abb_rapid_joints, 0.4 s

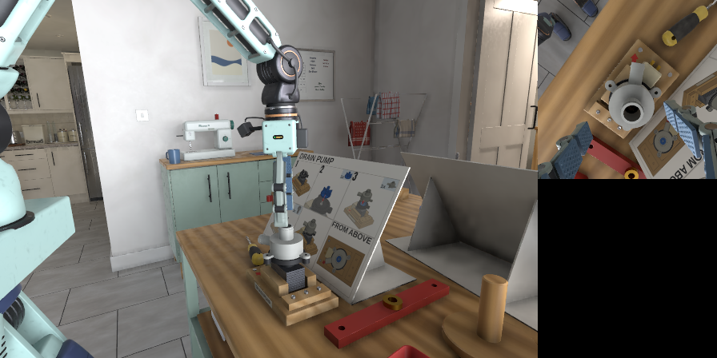R joints 11 33 24 101 -17 50 45, 523 65 189, 0 0 -100, 40 92 0, 95. Torso joints 370. Base. Camera 362 -501 374, 22 95 -20, 97 -23 -4
MoveAbsJ [11.1,32.9,24.5,101.0,-17.2,49.8,44.7], vmax, fine, tool0;
g_MoveTo 94.7;
Set_torso [369.6];
Set_base [0.0,0.0,0.0];

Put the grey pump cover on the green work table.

MoveAbsJ [5.7,32.4,18.4,100.2,-12.9,49.7,66.1], vmax, fine, tool0;
